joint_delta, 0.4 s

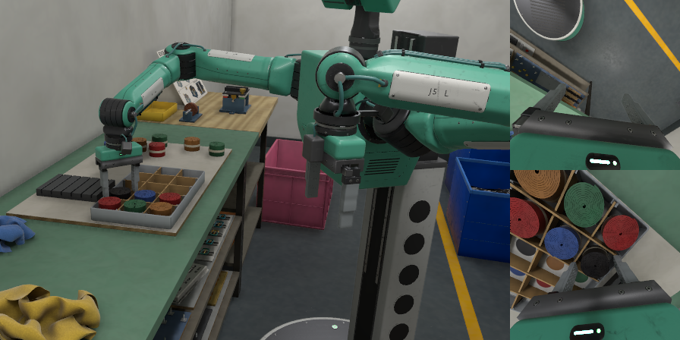R joints 95 35 -106 92 -87 77 -52, 627 -179 58, 0 0 -100, 95 30 0, 70. L joints 32 108 -16 126 113 -94 30, 357 467 268, 0 0 -100, 0 100 0, 110. Torso joints 571. Base. Camera 726 1153 594, -32 -89 -34, -95 32 5

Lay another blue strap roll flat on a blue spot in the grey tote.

R515516508506511517488500 L500500500501500500500500 B500500500
